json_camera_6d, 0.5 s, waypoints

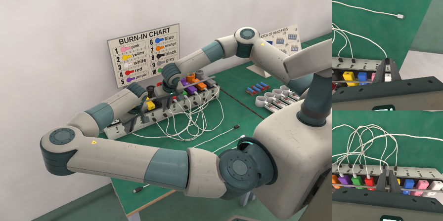R 0 -18 1142, -9 51 85, -92 28 -26, 12. L -171 85 1032, -23 57 79, -69 48 -54, 16. Base. Camera 1657, -5 -78 -62
{"right": {"position": [0.000, -0.018, 1.142], "rotation": [0.377, 0.811, -0.447, -0.922, 0.283, -0.265], "gripper": 0.012}, "left": {"position": [-0.171, 0.085, 1.032], "rotation": [0.688, 0.669, -0.281, -0.688, 0.479, -0.545], "gripper": 0.016}, "base": [0.000, 0.000, 0.000]}

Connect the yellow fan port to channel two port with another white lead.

{"right": {"position": [-0.052, -0.005, 1.163], "rotation": [0.475, 0.783, -0.402, -0.869, 0.342, -0.358], "gripper": 0.000}, "left": {"position": [-0.221, 0.059, 1.049], "rotation": [0.471, 0.788, -0.397, -0.870, 0.341, -0.355], "gripper": 0.000}, "base": [0.000, 0.000, 0.000]}
